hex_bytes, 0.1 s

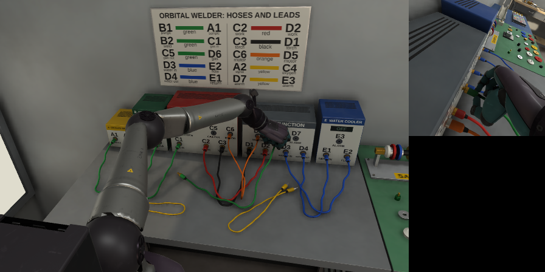R 225 667 1002, 7 95 32, 98 0 -21, 2, tips 15 34 107, 19 58 108, 7 44 69, -10 41 60, -22 40 54. Base. Camera 761, -3 53 85, 100 5 0

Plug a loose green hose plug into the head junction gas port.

800800800800800800E098037F18077F081C802800800800800800800800800800800800800
